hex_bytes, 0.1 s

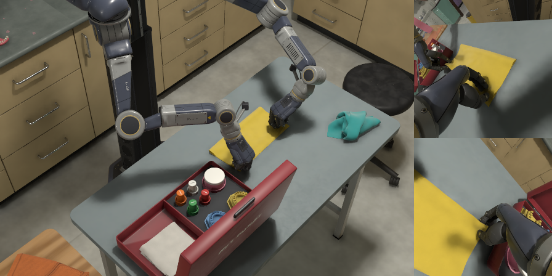R 112 1530 1265, -21 96 16, 78 26 -57, 4, tips 16 39 123, 23 58 125, 6 57 125, -10 40 62, -21 40 56. L 274 1533 1461, 7 100 3, 94 -8 34, 9, tips 16 -36 123, 24 -60 125, 6 -60 125, -10 -40 62, -21 -40 55. Base. Camera 2353, 0 74 67, 100 0 0

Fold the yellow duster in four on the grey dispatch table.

800800800800800800C728017E080380281E7FD80081D7FE80080080080080080080080080082A8047FFAEF8058358028017CE7FF8037CF7FF8008008007FA80080D800800800
